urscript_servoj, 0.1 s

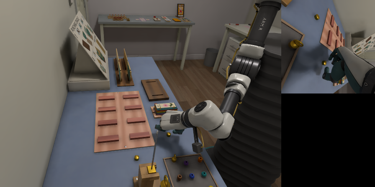R joints 15 -1 62 -43 -88 64, 389 -341 775, -45 -14 -88, 37 -93 -4, 15, tips 17 26 107, 17 68 107, 6 44 74, -10 41 66, -21 39 59. Torso joints 435. Base. Camera 892 -176 1310, -70 -44 -57, -56 82 5
servoj([0.2686, -0.0139, 1.0784, -0.7520, -1.5436, 1.1181])
rq_move(216)
set_thumb([0.017, 0.026, 0.107])
set_index([0.017, 0.068, 0.107])
set_middle([0.006, 0.044, 0.074])
set_ring([-0.010, 0.041, 0.066])
set_little([-0.021, 0.039, 0.059])
set_torso([0.435])
set_base([0.000, 0.000, 0.0000])

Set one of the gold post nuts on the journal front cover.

servoj([0.1728, 0.0017, 1.2423, -0.6916, -1.4411, 1.0272])
set_index([0.017, 0.068, 0.108])
set_base([0.000, 0.000, -0.0003])
